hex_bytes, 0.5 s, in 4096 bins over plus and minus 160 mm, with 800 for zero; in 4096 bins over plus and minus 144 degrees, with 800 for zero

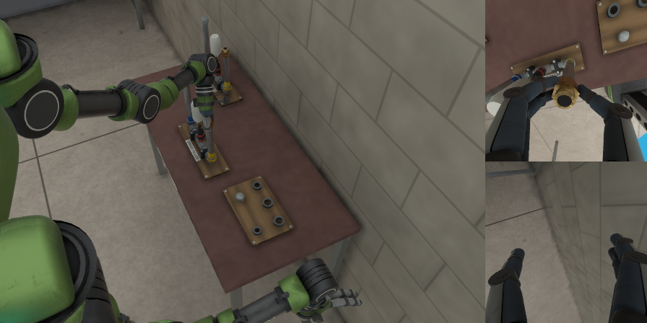R 214 1122 406, 54 83 14, 79 -56 24, 126, tips 0 -75 146, 12 74 147, -12 74 147. L -142 1132 1100, 0 100 8, 5 8 -100, 25, tips 0 23 144, 12 -18 145, -12 -19 146. Base. Camera 2129, -1 78 63, 100 1 0

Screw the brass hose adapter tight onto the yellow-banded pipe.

8008008008008008000008008008008008008008008008007F97FE80680183FB5EEBE800800800800800800800800800800800800
